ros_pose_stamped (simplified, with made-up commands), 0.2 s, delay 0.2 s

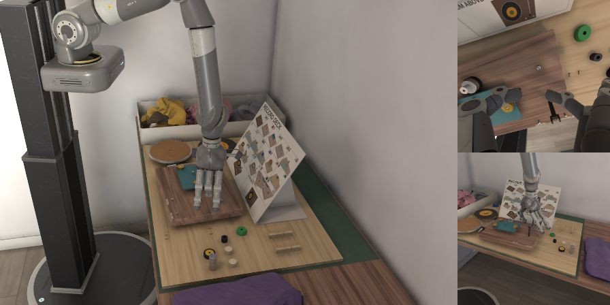R 507 -150 100, 0 -1 -100, -3 -100 1, 41, tips 0 -33 158, 30 125 157, 0 31 160, -30 123 159. Base. Camera 602 -1379 959, -3 87 -50, 100 5 3
pose: {position: {x: 0.5074, y: -0.1505, z: 0.0996}, orientation: {x: 1.000, y: -0.015, z: -0.002, w: 0.007}}
gripper: {position: 0.0406}
thumb: {thumb_x: 0.0000, thumb_y: -0.0331, thumb_z: 0.1577}
index: {index_x: 0.0303, index_y: 0.1250, index_z: 0.1568}
middle: {middle_x: 0.0000, middle_y: 0.0308, middle_z: 0.1600}
ring: {ring_x: -0.0303, ring_y: 0.1228, ring_z: 0.1588}
base: {forward: 0.0000, left: 0.0000, turn_left: 0.000}

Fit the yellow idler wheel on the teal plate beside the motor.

pose: {position: {x: 0.5146, y: -0.2654, z: 0.0754}, orientation: {x: 0.985, y: -0.174, z: -0.001, w: 0.006}}
gripper: {position: 0.0402}
thumb: {thumb_x: 0.0000, thumb_y: -0.0336, thumb_z: 0.1578}
index: {index_x: 0.0303, index_y: 0.1249, index_z: 0.1568}
middle: {middle_x: 0.0000, middle_y: 0.0310, middle_z: 0.1601}
ring: {ring_x: -0.0303, ring_y: 0.1252, ring_z: 0.1571}
base: {forward: 0.0001, left: 0.0000, turn_left: 0.000}
